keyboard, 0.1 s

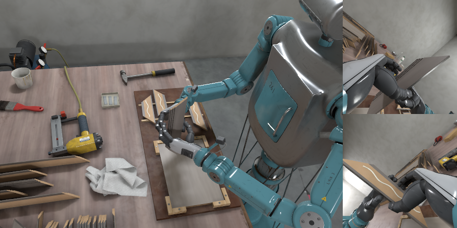R 67 769 701, 18 0 -98, -98 0 -18, 50, tips 15 13 124, 21 77 125, 4 78 125. L 70 734 688, -21 1 98, 98 0 21, 62, tips 15 -8 124, 21 -86 125, 4 -86 125. Base. Camera 1784, 5 70 71, 100 -8 0

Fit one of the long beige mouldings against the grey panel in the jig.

R> x15 L> x16 index 0 3 0 middle 0 1 0
